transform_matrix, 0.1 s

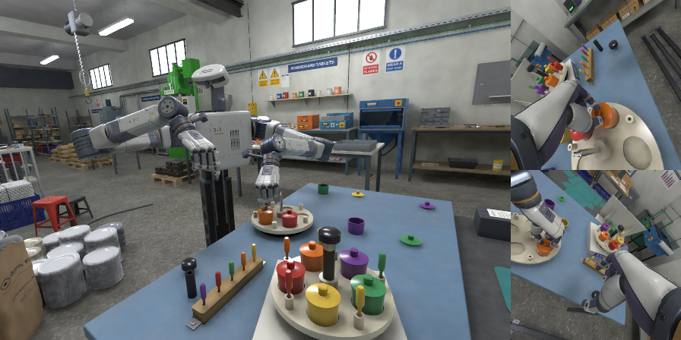R 500 -220 238, 0 0 -100, 91 42 0, 47, tips 15 4 124, 15 89 125, 6 43 74, -10 40 66, -22 39 60. L 519 -33 99, 3 0 -100, -70 71 -2, 3, tips 15 -33 124, 16 -58 125, 7 -45 63, -10 -43 56, -22 -42 51. Base. Camera 1217 -420 416, -87 44 -23, 47 88 -5
right matrix: -0.421 0.907 0.004 0.500 0.907 0.421 -0.001 -0.220 -0.003 0.003 -1.000 0.238; gripper: 0.047; thumb: 0.015 0.004 0.124; index: 0.015 0.089 0.125; middle: 0.006 0.043 0.074; ring: -0.010 0.040 0.066; little: -0.022 0.039 0.060
left matrix: -0.711 -0.703 0.032 0.519 -0.703 0.711 0.005 -0.033 -0.026 -0.019 -0.999 0.099; gripper: 0.003; thumb: 0.015 -0.033 0.124; index: 0.016 -0.058 0.125; middle: 0.007 -0.045 0.063; ring: -0.010 -0.043 0.056; little: -0.022 -0.042 0.051
base: 0.000 0.000 0.000

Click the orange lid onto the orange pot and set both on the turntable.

right matrix: -0.421 0.907 0.004 0.499 0.907 0.421 -0.002 -0.220 -0.003 0.003 -1.000 0.238; little: -0.021 0.039 0.060
left matrix: -0.711 -0.703 0.033 0.519 -0.703 0.711 0.005 -0.033 -0.027 -0.020 -0.999 0.094; gripper: 0.000; thumb: 0.016 -0.045 0.121; index: 0.017 -0.047 0.121; middle: 0.007 -0.044 0.063
